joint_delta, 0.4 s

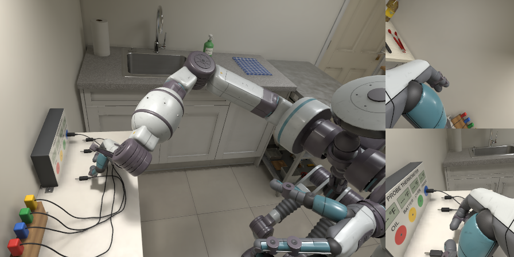R joints -28 139 54 88 67 -99 172, 882 -445 961, 52 -28 -80, -48 -88 -1, 10, tips 24 37 133, 26 80 135, 9 54 92. L joints 98 36 -22 135 41 -89 122, 686 85 1252, 51 -83 -21, -85 -53 5, 119, tips 21 14 152, 30 -130 154, 6 -130 154. Torso joints 284. Base. Camera 987 185 1612, -51 -62 -60, -83 54 14

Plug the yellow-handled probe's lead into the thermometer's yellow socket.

R491511502497504502510500t501500500i500500500m500501499 L499500501500500501500500
